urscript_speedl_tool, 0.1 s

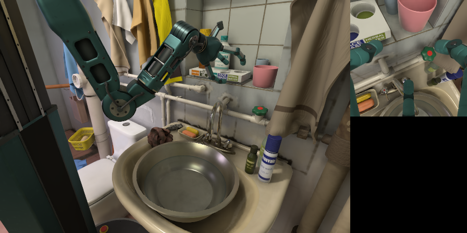R 201 115 662, 79 57 25, 8 30 -95, 84, tips 0 -50 152, 44 25 152, -44 25 153. Base. Camera 577, -1 42 91, 100 1 0

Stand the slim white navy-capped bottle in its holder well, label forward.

speedl(in_tool([-0.093, 0.208, 0.046, -0.01, 0.37, -0.24]), a=5)
rq_move(109)
set_thumb([0.000, 0.000, 0.000])
set_index([0.000, 0.000, 0.000])
set_middle([0.000, 0.000, 0.000])
set_base([0.000, 0.000, 0.00])
